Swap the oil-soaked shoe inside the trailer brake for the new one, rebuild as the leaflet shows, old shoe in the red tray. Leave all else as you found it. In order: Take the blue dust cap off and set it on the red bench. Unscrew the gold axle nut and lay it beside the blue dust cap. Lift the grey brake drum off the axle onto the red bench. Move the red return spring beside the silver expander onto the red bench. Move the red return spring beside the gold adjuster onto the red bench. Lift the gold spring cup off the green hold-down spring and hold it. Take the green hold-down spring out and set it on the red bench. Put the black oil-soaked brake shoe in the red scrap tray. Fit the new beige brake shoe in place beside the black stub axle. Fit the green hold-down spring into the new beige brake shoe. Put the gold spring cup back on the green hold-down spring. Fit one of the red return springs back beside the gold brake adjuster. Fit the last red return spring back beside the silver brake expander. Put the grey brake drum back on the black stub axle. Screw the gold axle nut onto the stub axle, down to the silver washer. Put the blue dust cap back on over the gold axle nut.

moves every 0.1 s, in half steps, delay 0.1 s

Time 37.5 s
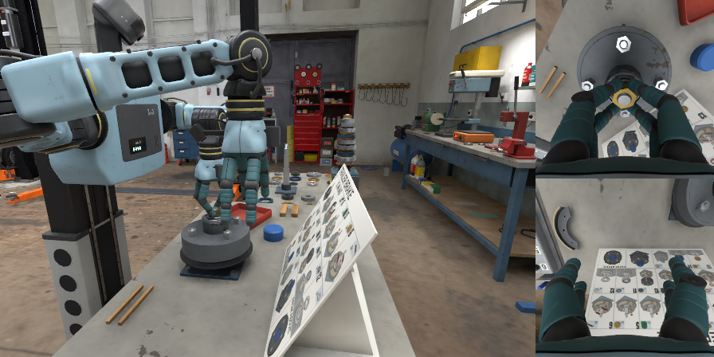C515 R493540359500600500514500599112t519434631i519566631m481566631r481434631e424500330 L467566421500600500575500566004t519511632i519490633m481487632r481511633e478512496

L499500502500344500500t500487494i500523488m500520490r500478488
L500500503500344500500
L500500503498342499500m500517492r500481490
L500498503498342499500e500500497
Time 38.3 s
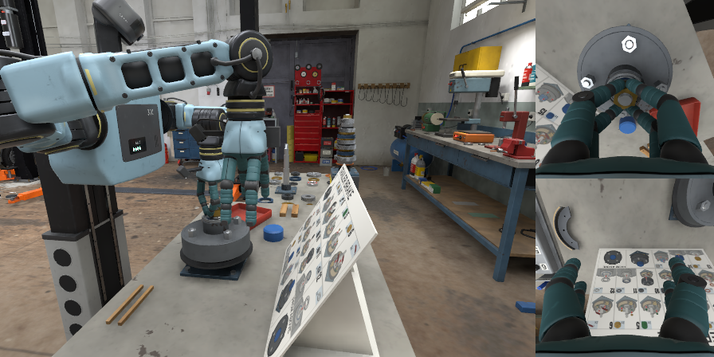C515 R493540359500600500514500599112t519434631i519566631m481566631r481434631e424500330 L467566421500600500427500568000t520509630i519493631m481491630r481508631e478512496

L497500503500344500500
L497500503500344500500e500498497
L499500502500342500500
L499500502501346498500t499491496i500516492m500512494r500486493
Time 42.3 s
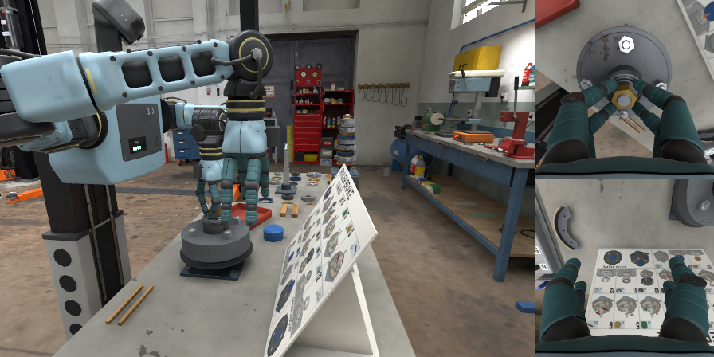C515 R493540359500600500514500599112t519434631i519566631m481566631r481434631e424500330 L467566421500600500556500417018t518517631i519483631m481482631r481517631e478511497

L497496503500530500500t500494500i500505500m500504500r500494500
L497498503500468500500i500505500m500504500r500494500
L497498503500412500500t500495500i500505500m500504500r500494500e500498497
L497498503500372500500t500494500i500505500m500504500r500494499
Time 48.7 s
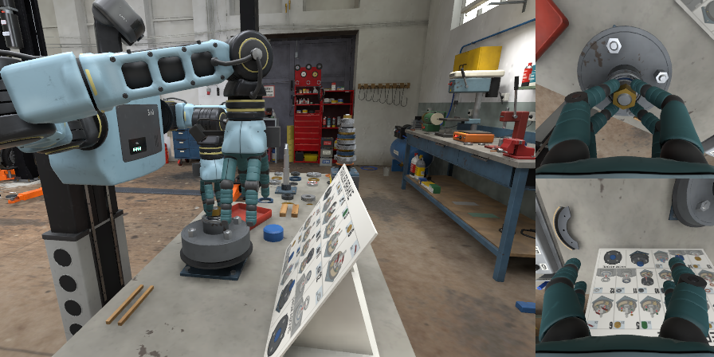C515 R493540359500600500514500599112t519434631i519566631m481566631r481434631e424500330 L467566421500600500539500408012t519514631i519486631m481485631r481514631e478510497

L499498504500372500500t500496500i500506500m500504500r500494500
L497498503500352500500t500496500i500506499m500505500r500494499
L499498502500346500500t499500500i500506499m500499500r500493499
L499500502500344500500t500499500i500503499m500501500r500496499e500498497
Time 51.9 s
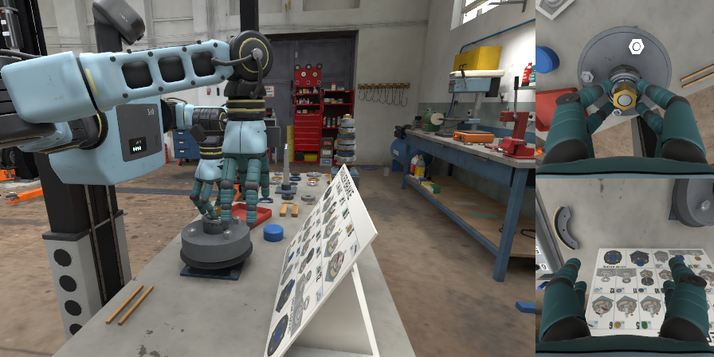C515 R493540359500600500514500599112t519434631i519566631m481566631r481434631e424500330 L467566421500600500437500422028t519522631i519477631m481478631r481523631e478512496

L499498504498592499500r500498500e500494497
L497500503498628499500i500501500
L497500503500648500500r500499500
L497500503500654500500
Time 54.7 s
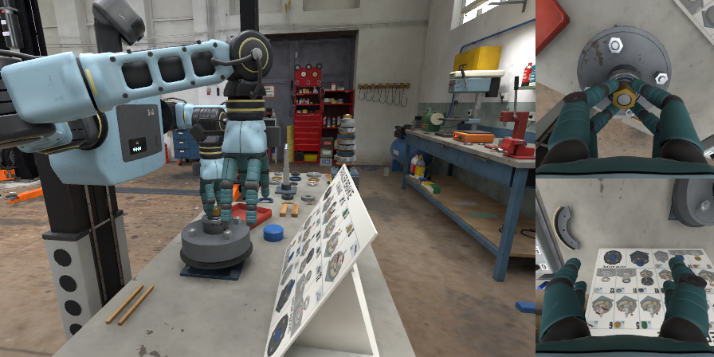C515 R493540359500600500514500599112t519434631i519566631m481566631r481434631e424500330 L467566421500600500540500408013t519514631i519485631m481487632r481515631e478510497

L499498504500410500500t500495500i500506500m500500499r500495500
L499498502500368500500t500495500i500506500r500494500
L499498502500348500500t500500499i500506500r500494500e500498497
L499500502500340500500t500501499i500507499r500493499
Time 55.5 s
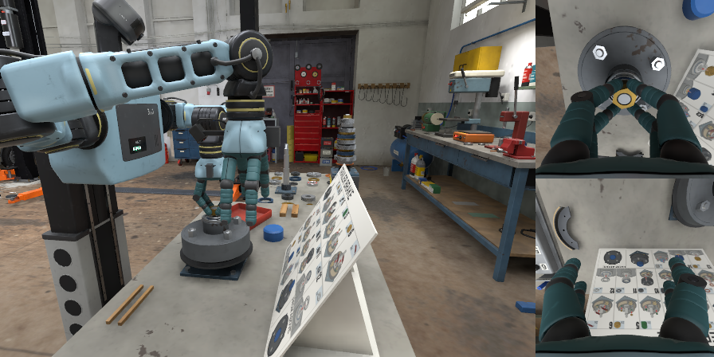C515 R493540359500600500514500599112t519434631i519566631m481566631r481434631e424500330 L467565421500600500599500514003t519509631i519490632m481488631r481510632e478511497

L499500502500338500500r500480489
L499498502500338500500r500482490e500498497
L499498502500338500500
L499498502500336500500r500483491
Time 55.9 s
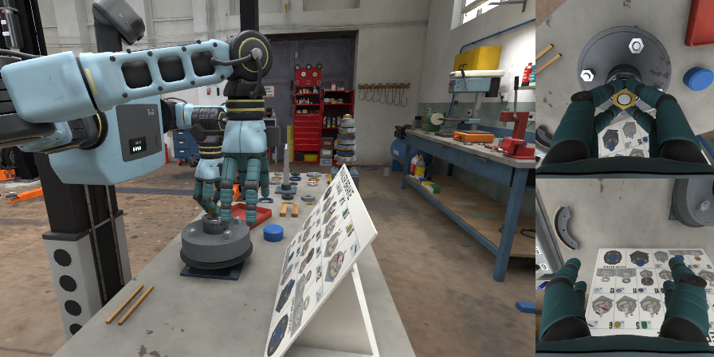C515 R493540359500600500514500599112t519434631i519566631m481566631r481434631e424500330 L467565421500600500554500584000t520507630i519492631m481490630r481507631e478511496

L499498502500336500500e502496501
L499498502500336500500
L499498502498336499500
L500498503498336499500
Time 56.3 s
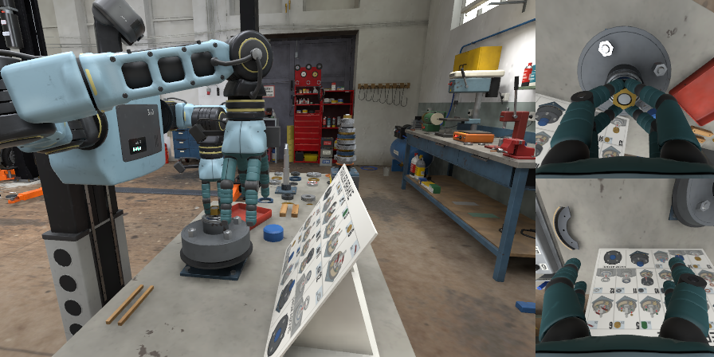C515 R493540359500600500514500599112t519434631i519566631m481566631r481434631e424500330 L467565421500600500470500595000t520507630i519492631m481490630r481507631e478511496

L500498503498336499500
L500498503500338500500e500500497
L500498503500338500500
L500500503500338500500
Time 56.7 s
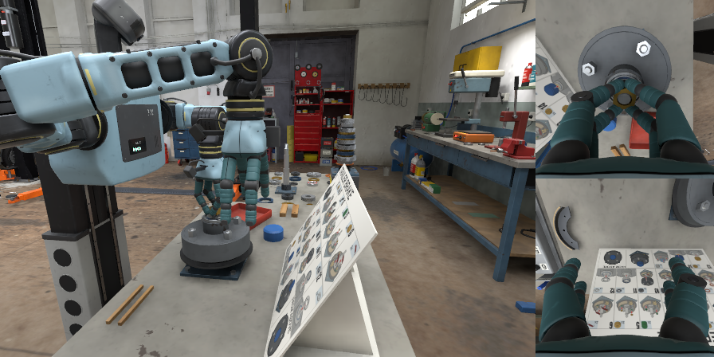C515 R493540359500600500514500599112t519434631i519566631m481566631r481434631e424500330 L467565421500600500408500538000t520507630i519492631m481490630r481507631e478511497

L500500503500336500500e500498497
L500500503500336500500
L500500503500340500500
L500500503500362500500
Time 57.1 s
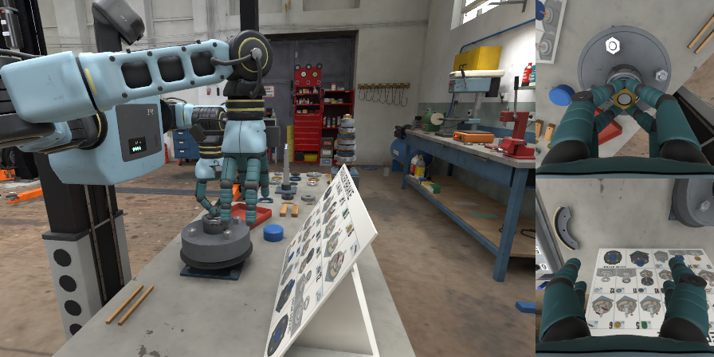C515 R493540359500600500514500599112t519434631i519566631m481566631r481434631e424500330 L467565421500600500411500454000t520507630i519492631m481490630r481507631e478511497

L500498503500390500500
L500494503501430498500
L500488503501462498500
hold
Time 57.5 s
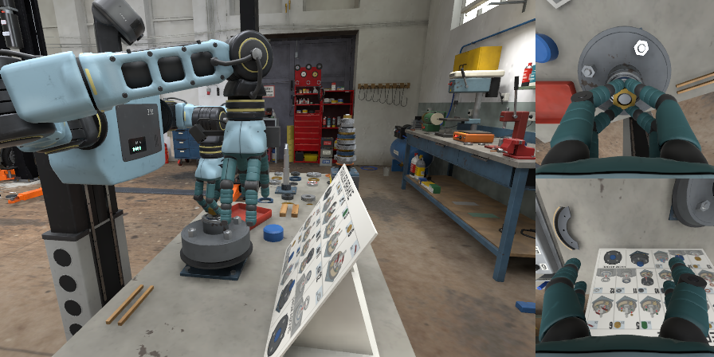C515 R493540359500600500514500599112t519434631i519566631m481566631r481434631e424500330 L467565421500600500450500413000t520507630i519492631m481491630r481507631e478512497

hold
hold
Lt498489495i501520489m501515493r501482491
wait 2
L504474508
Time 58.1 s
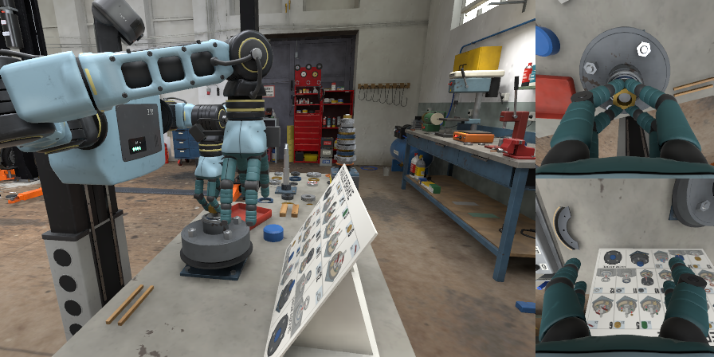C515 R493540359500600500514500599112t519434631i519566631m481566631r481434631e424500330 L467564421500600500454500411000t519507630i519492631m481490630r481507631e478511496

L512452517
L537450546e504472545
L565464579500502500500
L585492601500504500500
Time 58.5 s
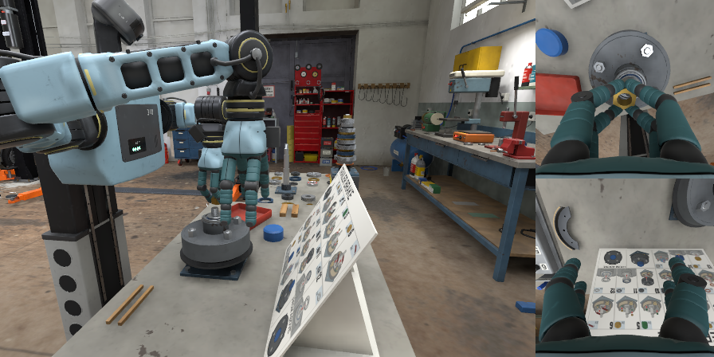C515 R493540359500600500514500599112t519434631i519566631m481566631r481434631e424500330 L470559424500600500454500411000t519507630i519492631m481491630r481508631e479509499

L596512613
L598530614
L596544613500502500500
L595552611e482524591
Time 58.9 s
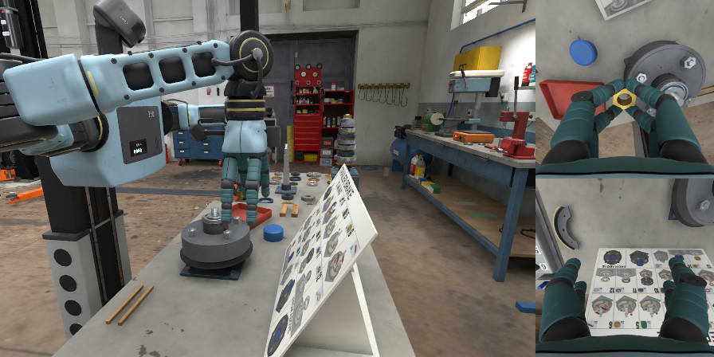C515 R493540359500600500514500599112t519434631i519566631m481566631r481434631e424501330 L485560440500600500453500412000t519507630i519492631m481491630r481508631e479509515

L593558610i501520490m501515493r501482491e480522582
L593564610501502498500i501520490m501515493r501482491e478522570
L590570608501504498500i501520490m501515493r501482491e478524562
L587576605i501520490m501515493r501482491e479528550
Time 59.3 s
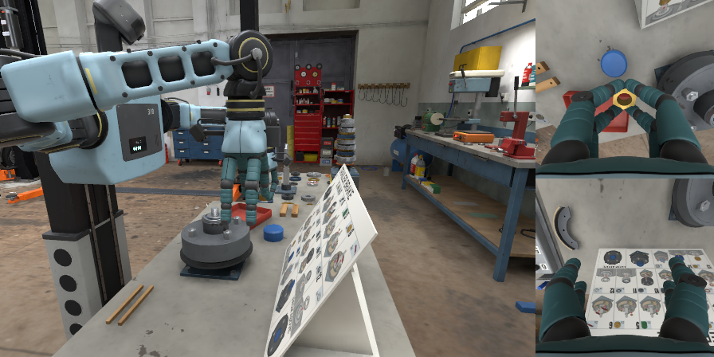C515 R493540359500600500514500599112t519434631i519566631m481566631r481434631e424500330 L500569457499600499452499412000t519507630i519492631m481490630r481507631e476513529

L585580601i501520489m501515493r501482491e480526543
L581590597i501520489m501515493r501482491
L576600591i501520489m501515493r501482491
L561606574i501520489m501515493r501482491
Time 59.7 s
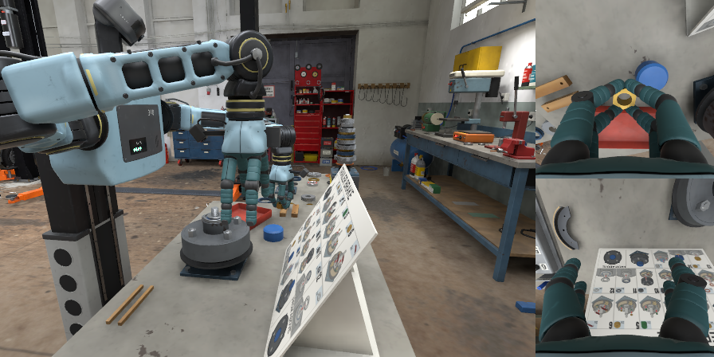C515 R493540359500600500514500599112t519434631i519566631m481566631r481434631e424501330 L513582472499600500451499413000t519507630i519492631m481490630r481507631e473517536

L547608557500502497500i501520489m501515493r501482491
L529590534i501520489m501515493r501482491
L514566517i501520489m501515493r501482491
L503538505i501520489m501515493r501482491
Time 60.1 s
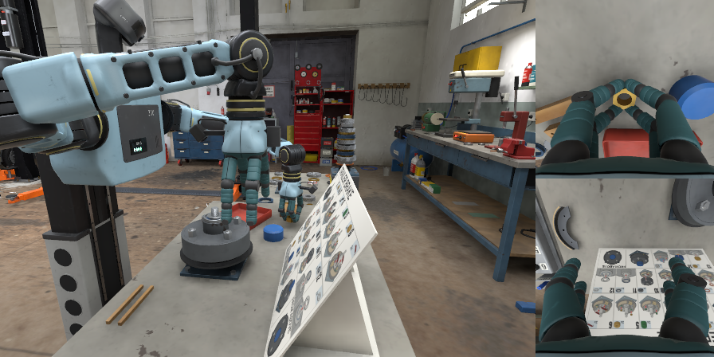C515 R493540359500600500514500599112t519434631i519566631m481566631r481434631e424501330 L521598481499600500450499413000t519507630i519492631m481490630r481507631e471524537

Li501520489m501515493r501482491
Li501520489m502515493r501482491
Li502520490m502515493r502482491
Li502520489m502515493r502482490
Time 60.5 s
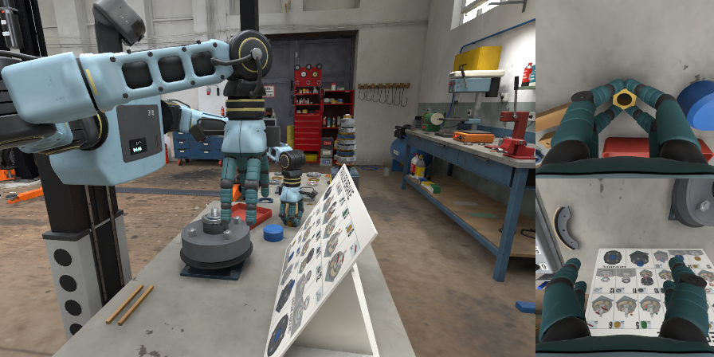C515 R493540359500600500514500599112t519434631i519566631m481566631r481434631e424501330 L521601481500600500450500414000t519507630i519492631m481490630r481507631e471526536

Li502520489m502515493r502482490
Lt499492496i501515492m501512495r501486493
Lt500497499i500505498m500504499r500495498
Lt500501500i500499500m500499500r500501500
Lt500503500i500497500m500497500r500503500
Lt500505500i500495500m500495500r500505500
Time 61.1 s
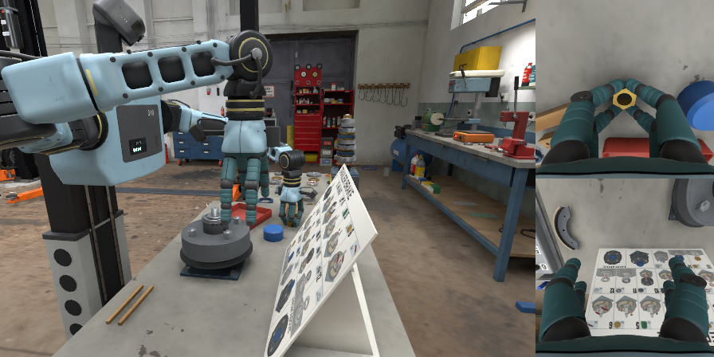C515 R493540359500600500514500599112t519434631i519566631m481566631r481434631e424501330 L521601481501600500450500414000t520508631i519491631m481490631r481508631e471526536

Lt499512500i500487500m500487500r500512500
Lt499513500i500486500m500486500r500513500
Lt499508500i500487499m500490500r500513499
Li500490500m500496501r500510500
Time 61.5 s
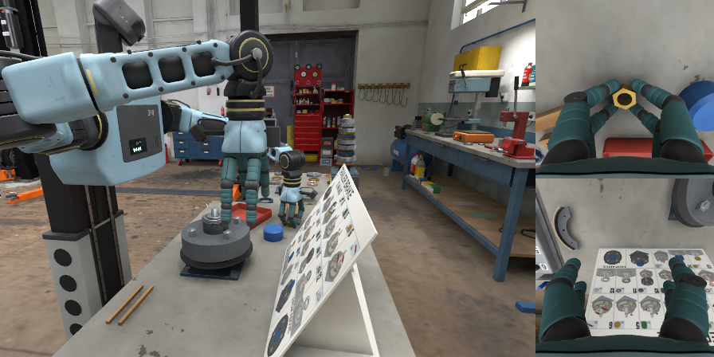C515 R493540359500600500514500599112t519434631i519566631m481566631r481434631e424501330 L521601481500600500450500414019t519518631i519483631m481480631r481517631e471526536

Lt500499501
Lt500499500i500501500m500502500r500499500
Lt500494499i500512498m500509498r500489498
Lt500489496i500520494m500517494r500480494
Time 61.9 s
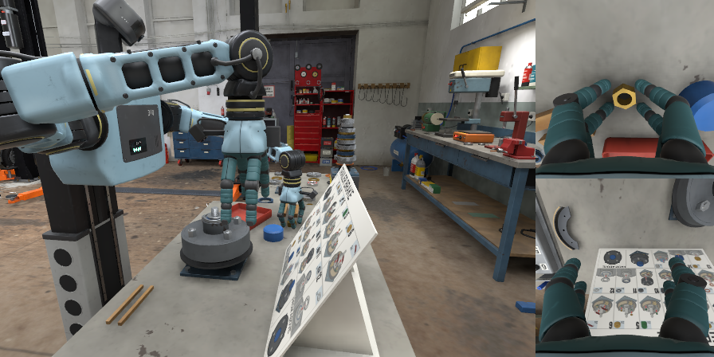C515 R493540359500600500514500599112t519434631i519566631m481566631r481434631e424501330 L521601481500600500450500414030t519521631i519474631m481476631r481525631e471526536

Lt500488495i500521493m500519493r500479493
R496498505t500506500i500494500m500494500r500506500 L499494502t500504501i500497502m500497502r500503502
R487500525t500512500i500488500m500488500r500512500 L499472502t500509503i500490504m500490504r500510504
R475500552t500512500 L499444502t500511504i500487505m500487505r500513505e503472505
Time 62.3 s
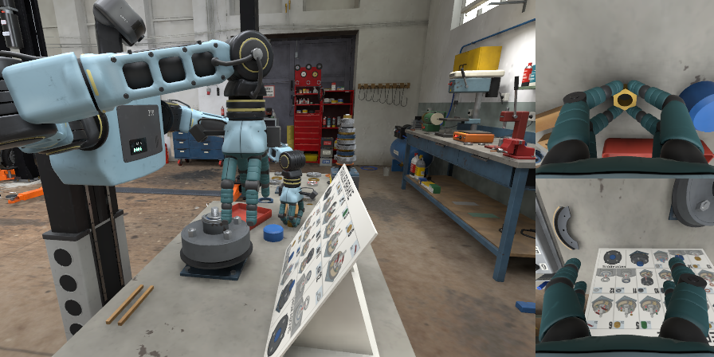C515 R493540359500600500514500599112t519435631i519565631m481565631r481435631e424501330 L521602481500600500450500414006t519512628i519490627m481489627r481510627e471526536

R461502585t500511500i500489500m500489500r500511500 L499408502t500505501i500493502m500493502r500507502
R451504610t500511500i500489500m500489500r500511500 L496382502t500501501i500498501m500498501r500502501
R444508625t500510500i500489500m500489500r500511500 L497364500t500499500m500501500r500499500
R442510634t500504500i500494500m500494500r500506500 L499356502i500501500
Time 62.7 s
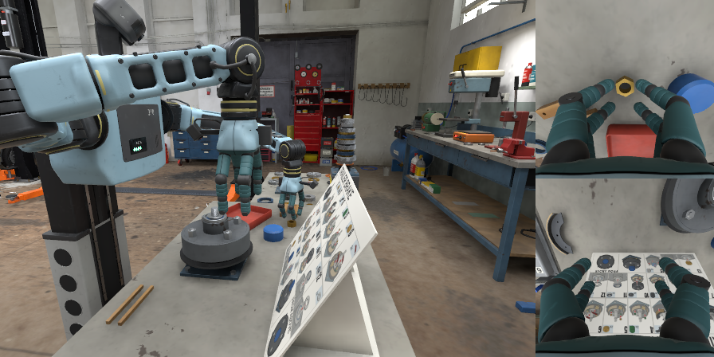C515 R489540369500600499514501599085t519450631i519551632m481551632r481449632e425500330 L521590481501600499450500414026t519522631i519479631m481478632r481521631e471521538

R441514635t500516499i500475498m500475498r500525498e539490525 L499354502
R441518635t500504500i500495500m500495500r500505500e544488528 L499356502
R440524632t500519498i500474496m500474496r500526496e552488538 L497374500
R440528632t500494500i500509500m500509500r500491500e558488545 L497398500
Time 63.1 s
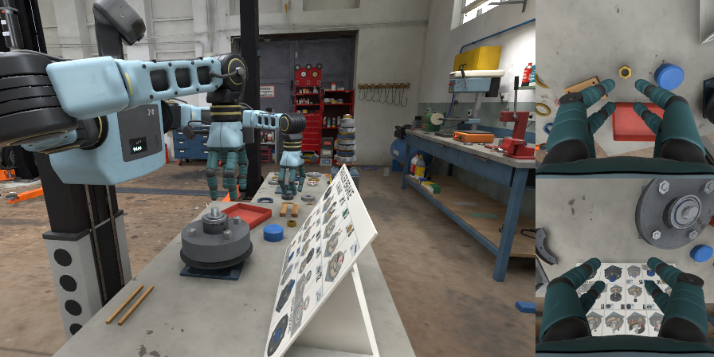C515 R481542389500600499514501599055t519463631i519534631m481534631r481466631e430499334 L521568481501600499450500414025t519521631i519479632m481479632r481520631e471513540

R440538629r500491500 L497434500
R444548625
R450564611i500508500 L497486500502500501500
R458576592
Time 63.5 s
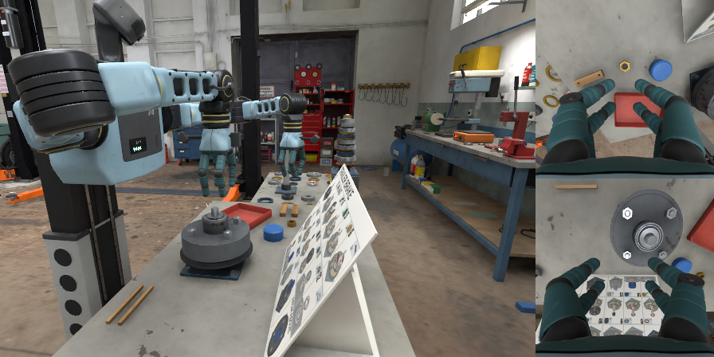C515 R472548409500600499514501599065t519459631i519540631m481540631r481460631e439498341 L521556482500600499450500414025t519521631i519479632m481479632r481520631e471508540

R470574561503502500500
R482564534
R490542515
hold
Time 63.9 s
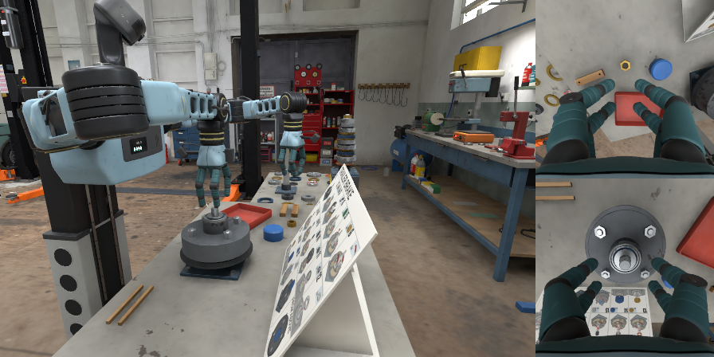C515 R467559421500600499515501599069t519457631i519543631m481543631r481458631e446501348 L521555482500600500450500414025t519521631i519479632m481479632r481520631e471508539

hold
hold
hold
hold
hold
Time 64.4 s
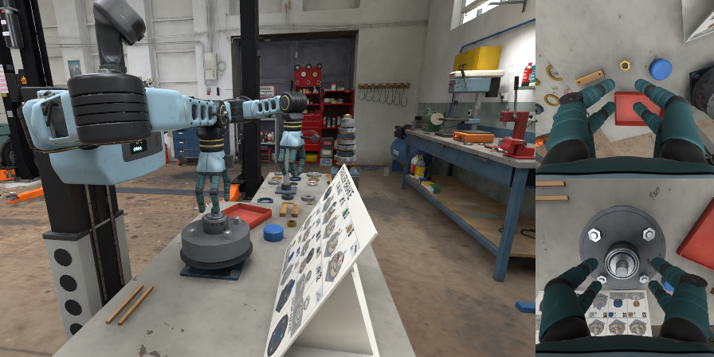C515 R467562422500600500515500599069t519457631i519543631m481543631r481458631e447502348 L521555482500600500450500414025t519521631i519479632m481479632r481520631e471508539

hold
hold
hold
hold
R498500496 L497498497
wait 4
R497520497
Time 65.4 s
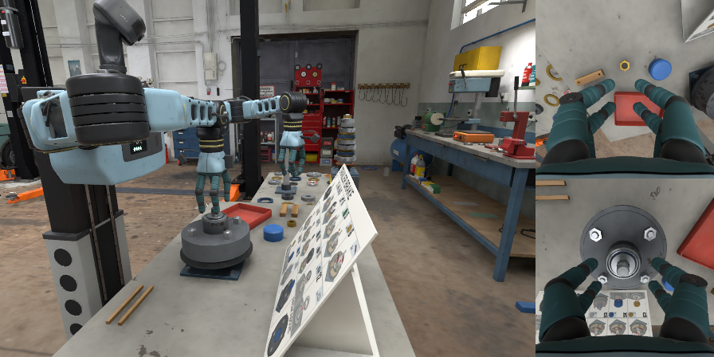C515 R467562421500600500515500599069t519457631i519543631m481543631r481458631e447503348 L521555481500600500450500414025t519521631i519479632m481479632r481520631e471508539

R495540496
R495558493
R495564493t500505500i500495500m500496500r500505500e501522498
R497554495e502518501
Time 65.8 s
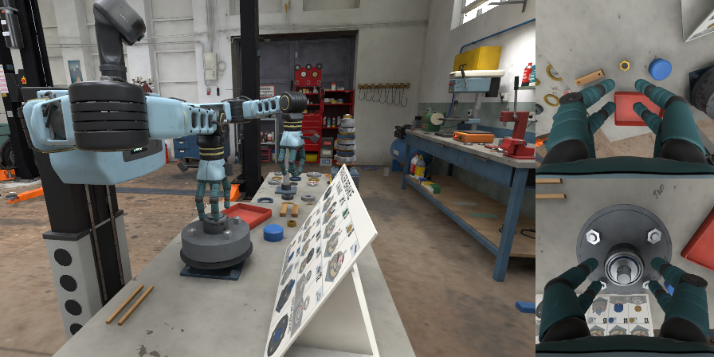C515 R467568421500600500515500599069t519457631i519543631m481543631r481458631e447505348 L521555481500600500450500414025t519521631i519479632m481479632r481520631e471508539

R497542497m500496500
Rt500505500i500495500m500495500r500505500
Rt500505500i500495500r500505500
Rt500505500i500495500m500495500r500505500
